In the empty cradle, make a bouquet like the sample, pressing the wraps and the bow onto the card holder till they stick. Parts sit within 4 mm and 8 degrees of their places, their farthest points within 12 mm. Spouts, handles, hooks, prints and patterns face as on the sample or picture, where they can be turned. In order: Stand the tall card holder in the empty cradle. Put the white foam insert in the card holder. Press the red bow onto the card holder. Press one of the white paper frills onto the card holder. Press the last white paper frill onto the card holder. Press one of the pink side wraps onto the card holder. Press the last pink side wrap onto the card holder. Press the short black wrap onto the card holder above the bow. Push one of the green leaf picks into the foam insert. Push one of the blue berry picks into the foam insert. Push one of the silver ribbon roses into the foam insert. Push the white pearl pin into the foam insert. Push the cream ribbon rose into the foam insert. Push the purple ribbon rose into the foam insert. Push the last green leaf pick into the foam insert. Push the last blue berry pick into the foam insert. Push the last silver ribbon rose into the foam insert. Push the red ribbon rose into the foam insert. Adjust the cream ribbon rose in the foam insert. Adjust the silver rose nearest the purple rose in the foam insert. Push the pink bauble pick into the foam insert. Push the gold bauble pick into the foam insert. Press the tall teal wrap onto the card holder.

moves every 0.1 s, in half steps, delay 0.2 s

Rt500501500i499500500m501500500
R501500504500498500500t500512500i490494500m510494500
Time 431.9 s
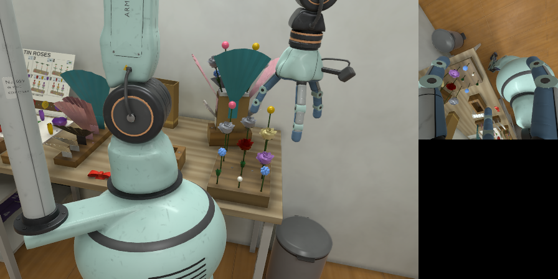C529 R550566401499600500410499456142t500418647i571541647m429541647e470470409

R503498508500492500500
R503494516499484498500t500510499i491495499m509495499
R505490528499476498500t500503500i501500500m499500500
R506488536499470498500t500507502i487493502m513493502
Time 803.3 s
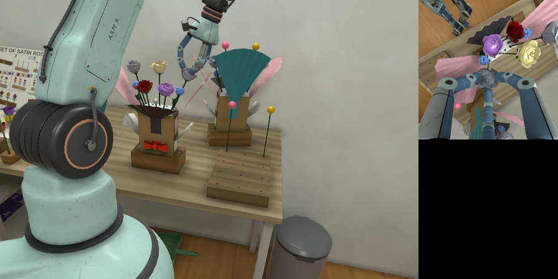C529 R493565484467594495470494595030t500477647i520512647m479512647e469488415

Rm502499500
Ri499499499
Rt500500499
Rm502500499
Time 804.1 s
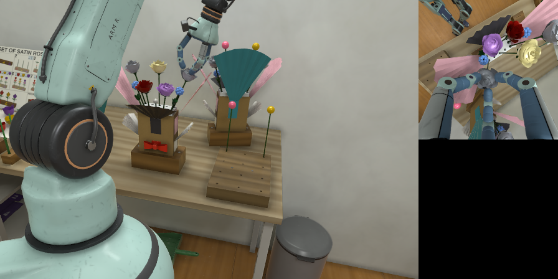C529 R493565484467594495470494595029t500477646i519511646m480511647e469488415

R496504504
R494504505i500501500
R493504504t500501501
R495504503i500501501
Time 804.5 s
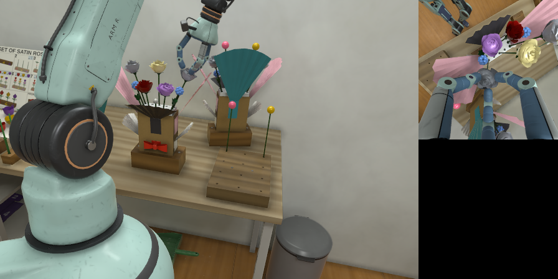C529 R493565485467594495470494595029t500477646i519511646m480512646e469489416

Rm502499500
hold
hold
hold
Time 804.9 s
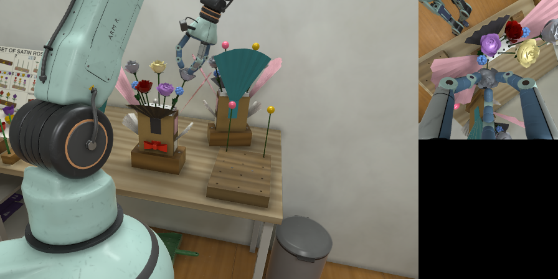C529 R492565485467594495470494595029t500477647i520512647m480512646e468489416

R496506502
hold
Ri500500499
R498506501t500500499
Rm501499499
hold
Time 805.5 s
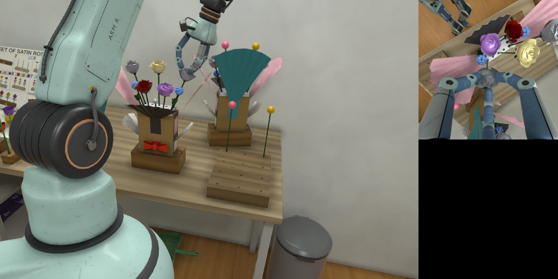C529 R492565485467594495470494595029t500477647i520512647m481512647e468489416

hold
Ri500500501m501498500
R498502501i500499500m501499500
R503492501i500499500
R507478501t500499500i501501500m499501500
R515460503i501501500
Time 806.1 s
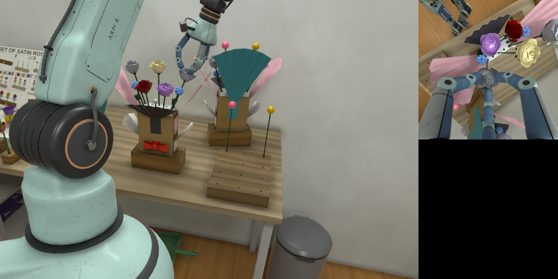C529 R492565485467594495470494595030t500477646i520512647m480512646e468489416

R525452501502500499500t500498500m498501500
R538468494505500493500i501501500
R551486485507500487500m499500500
R565500465508502485500m499500500
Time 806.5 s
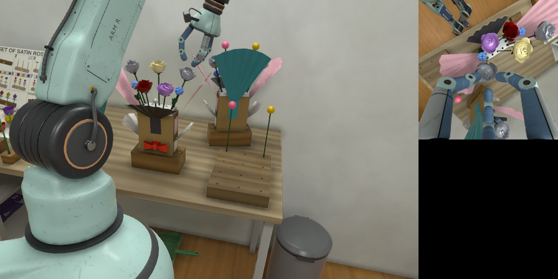C529 R495559486467594495470494595031t500476646i521512646m480512646e470489416

R576506446507502483500i501500500
R575514444503500483500
R569522458501496484500
R558532486499490485500
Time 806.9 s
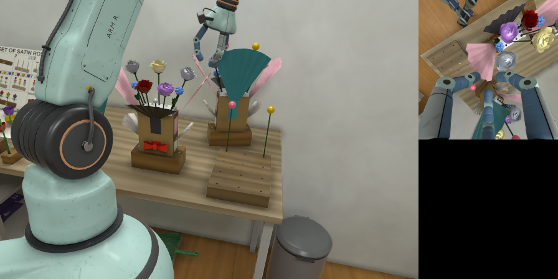C529 R507557481475597501470491595034t500475646i521513647m479513646e471485410

R548542511499484485500
R540556540501476484500
R533570562501470484500
R523574571500470487500
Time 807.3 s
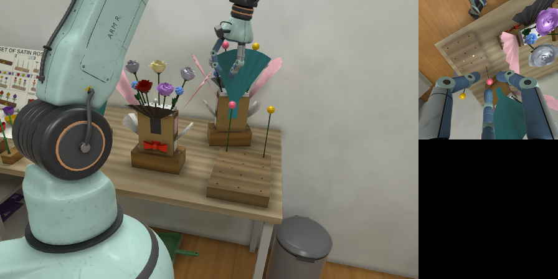C529 R522562474486599501464494593034t500475646i522513647m478513646e474487410

R513576570499474489500
R505568554500480491500
R499558534502486495500
R497554517
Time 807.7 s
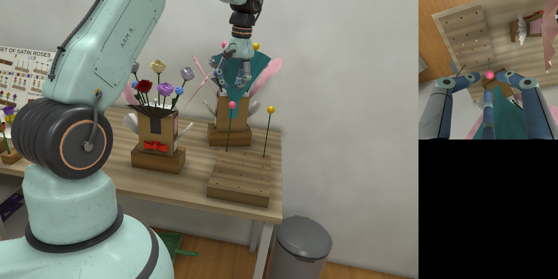C529 R529579488497600498443500582034t500475646i522513647m478513647e479497422

R498552505
R500540500502500499500
R500528500
R500514500
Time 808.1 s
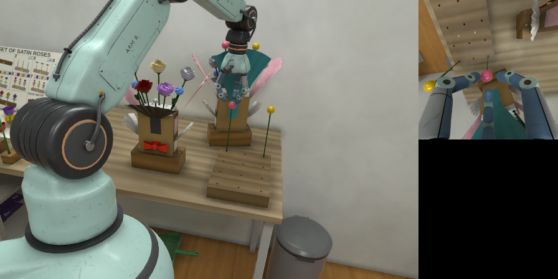C529 R529590493499600499438501579034t500475646i522513647m478513647e481503427

hold
hold
Rt500504500i496498500m504498500
hold
Ri496498500m504498500
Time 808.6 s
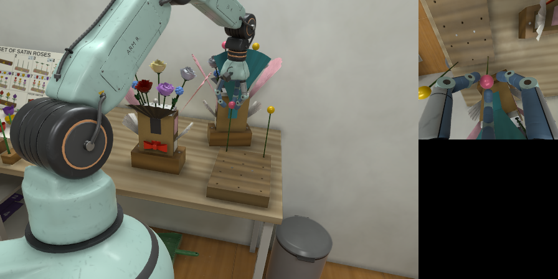C529 R529596493500600499438500579034t500475646i522513647m478513646e481504427

Rt500504500i496498500m504497500
Ri496498500m504497500
Rt500504501i496498500
Rt500502499i496497498m504498498
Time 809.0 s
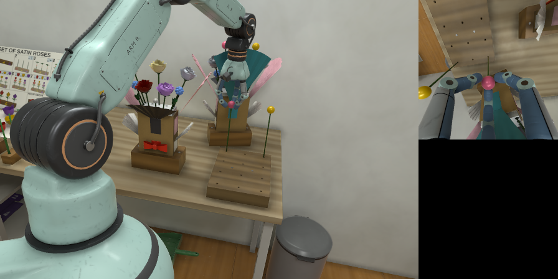C529 R529595493500600499438500579026t500479646i518511647m482511647e481504427

Rt500507496i490494494m510494494
Rt500511493i484491490m516491490
Rt500512494
Ri485492492m515492492
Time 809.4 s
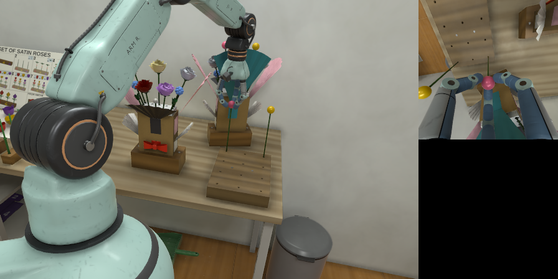C529 R529595493500600499438500579021t500481646i516509646m484509646e481504427

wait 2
R500488500
R500472500
R500456500
R501448497
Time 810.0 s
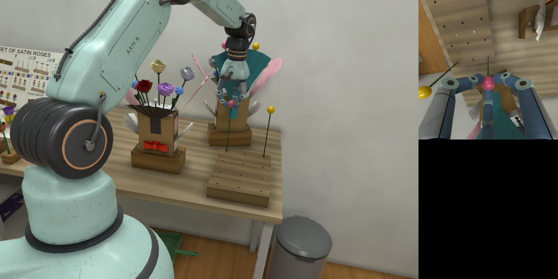C529 R529594493500600499438500579020t500481646i516509646m485509646e481503427

R506446490500502500500
R515444481499506498500
R519446468502508499500
R517444462502510499500
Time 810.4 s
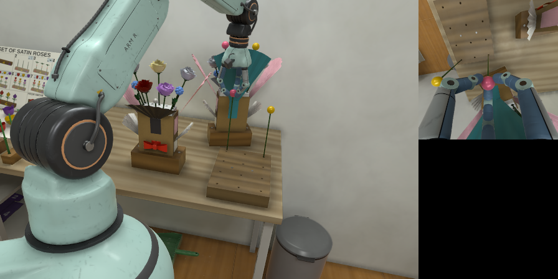C529 R530584492500600500439500579020t500481646i516509646m485509646e480500424

R499446471501508502500
R477450489502504504500
R451452509500500504500
R431448524499496507500
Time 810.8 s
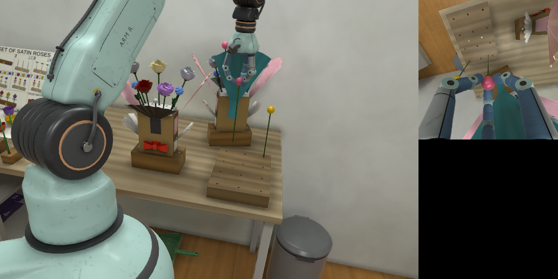C529 R532573486500600500443500582020t500481646i516509646m485509646e478494418

R419450530498494510500
R413454533498492510500
R411454532497490508500
R410454526496488509500
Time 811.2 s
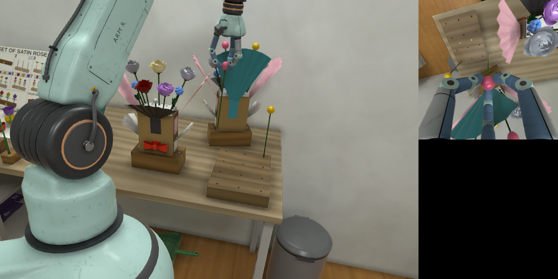C529 R521562489496600501443497582020t500481646i516509646m485509646e473491417

R409452519496490511500
R413450515496490511500
R428450505496492509500
R446454496493496508500
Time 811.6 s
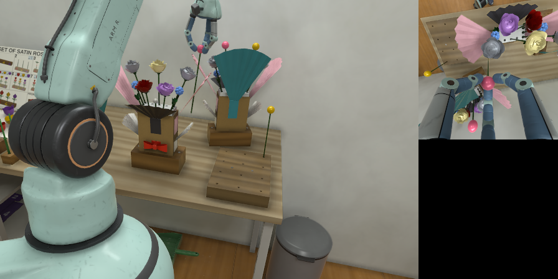C529 R498550495489599498436495577020t500481646i516509646m485509646e466490419

R472458485493500508500
R497468477495504507500
R513484473496508504500
R520500474496508502500
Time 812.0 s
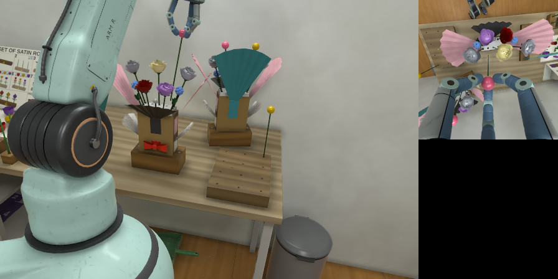C529 R486540494484598493434495575020t500481646i516509646m485509646e463490419

R515510481
R508512489498502501500
R503510496
R502506499
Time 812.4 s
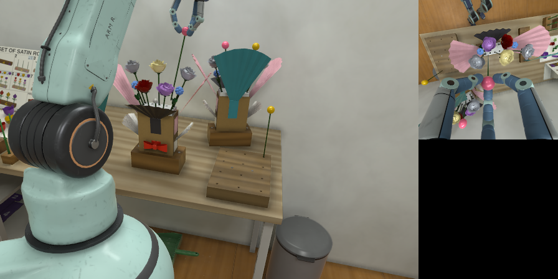C529 R489539489481598492438495578020t500481646i516509646m485509646e464488416

R500504500
hold
R500500500
hold
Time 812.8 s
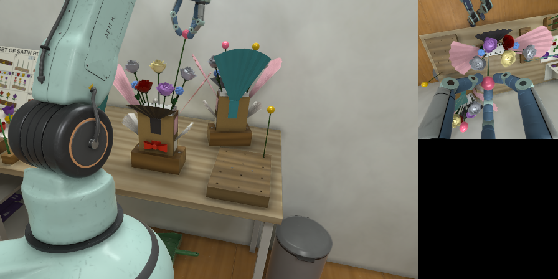C529 R489540489481598491438495579020t500481646i516509646m485509646e464488416

Ri486491493
hold
hold
R487502500502502499500
R476504501
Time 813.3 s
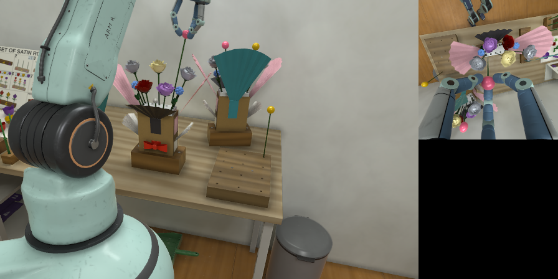C529 R489540488481598491438495579020t500481646i516509646m485509646e464488416

R478504500
R491506500
R500508500i485492492m514491493
R500510500
